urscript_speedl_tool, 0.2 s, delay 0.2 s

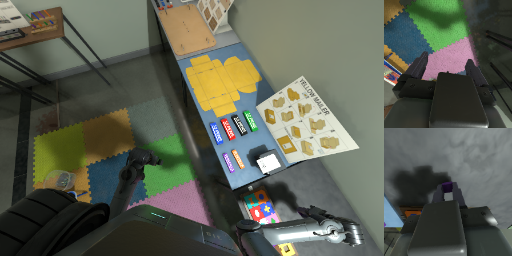R 588 787 -213, 0 100 1, 55 0 -83, 24. L -228 776 58, 0 100 0, 96 0 -29, 94. Base. Camera 834, 0 95 31, 100 0 0

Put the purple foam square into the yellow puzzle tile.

speedl(in_tool([-0.215, 0.113, -0.002, 0.04, -0.02, 0.19]), a=5) # right
rq_move(217) # right
speedl(in_tool([0.000, 0.000, 0.000, 0.00, 0.00, 0.00]), a=5) # left
rq_move(0) # left
set_base([0.000, 0.000, 0.00])
